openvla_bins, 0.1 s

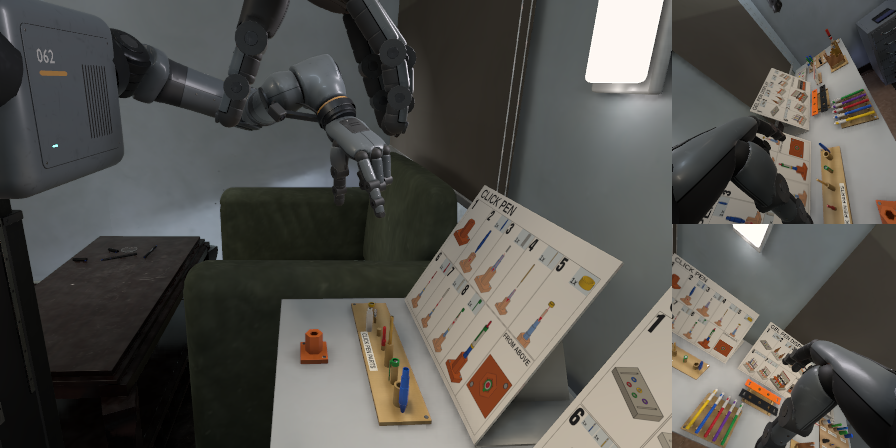R -19 -83 335, -3 95 30, 100 3 0, 96, tips 17 -13 122, 29 106 123, 6 107 125, -18 107 121. L 40 -34 720, 12 95 28, -58 -16 80, 71, tips 17 13 122, 29 -105 124, 6 -44 75, -13 -41 67. Base. Camera 466, 3 -95 -30

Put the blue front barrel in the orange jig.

128 128 128 128 128 128 255 128 128 128 128 128 128 128 128 128 128 128 128 121 131 130 128 122 135 189 128 128 128 128 128 128 128 128 128 128 128 128 128 128 128
